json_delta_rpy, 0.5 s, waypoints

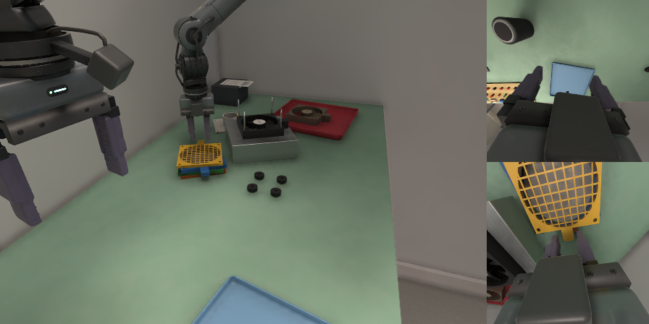R 518 -120 61, 0 0 -100, 79 62 0, 35. L 251 390 269, 0 0 -100, 0 -100 0, 94. Base. Camera -56 527 453, 47 -73 -50, -84 -54 -2

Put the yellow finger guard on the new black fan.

{"right": {"position": {"x": 0.3, "y": -0.4, "z": -15.2}, "rotation": {"roll": 0.2, "pitch": -0.5, "yaw": -0.5}}, "left": {"position": {"x": 0.1, "y": 0.1, "z": 0.1}}, "base": {"forward": -0.2, "left": 0.2, "turn_left": 0.0}}
